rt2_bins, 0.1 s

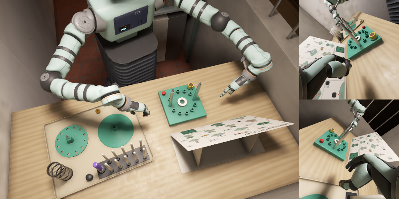R 549 -187 145, 0 0 -100, 55 84 0, 34, tips 13 16 104, 20 62 105, 6 63 105. L 648 271 100, 0 0 -100, -14 99 0, 0, tips 28 -65 80, 24 -89 104, 5 -34 54. Base. Camera 905 -325 1000, -41 22 -89, 49 87 -1

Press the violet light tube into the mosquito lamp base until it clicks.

0 135 112 133 128 129 114 147 128 128 128 128 128 128 128 128 128 128 128 128 128 128 128 255 128 128 128 128 128 128 128 128 128 128 128 128
